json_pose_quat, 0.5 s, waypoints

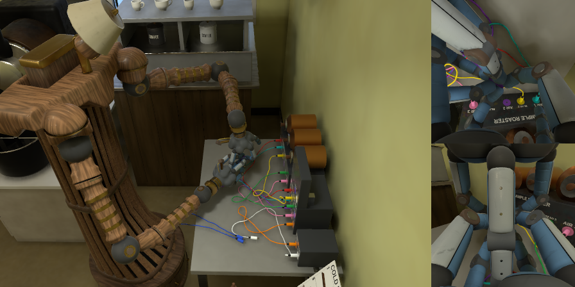R 614 225 132, 41 91 4, 66 -26 -71, 8, tips 0 -16 178, 16 1 178, 0 11 179, -11 1 179. L 625 251 134, 9 20 -98, -91 41 0, 5, tips 0 11 161, 121 0 176, 0 -13 162, -116 0 177. Base. Camera 950 -1029 1328, -27 72 -64, 95 31 -5
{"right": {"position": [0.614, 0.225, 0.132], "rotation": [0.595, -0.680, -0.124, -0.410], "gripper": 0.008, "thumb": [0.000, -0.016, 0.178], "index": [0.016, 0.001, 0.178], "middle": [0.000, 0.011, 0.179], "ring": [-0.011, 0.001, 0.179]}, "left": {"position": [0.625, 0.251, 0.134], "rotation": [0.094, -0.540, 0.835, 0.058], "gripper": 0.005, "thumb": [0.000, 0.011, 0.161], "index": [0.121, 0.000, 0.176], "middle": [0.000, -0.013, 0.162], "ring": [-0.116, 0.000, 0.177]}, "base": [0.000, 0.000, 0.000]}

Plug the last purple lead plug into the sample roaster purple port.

{"right": {"position": [0.615, 0.226, 0.131], "rotation": [0.594, -0.681, -0.124, -0.410], "gripper": 0.000, "thumb": [0.000, -0.002, 0.171], "index": [-0.004, 0.000, 0.166], "middle": [0.000, -0.011, 0.164], "ring": [0.009, 0.000, 0.165]}, "left": {"position": [0.624, 0.250, 0.134], "rotation": [0.094, -0.540, 0.835, 0.059], "gripper": 0.012, "thumb": [0.000, 0.015, 0.162], "middle": [0.000, -0.016, 0.162]}}
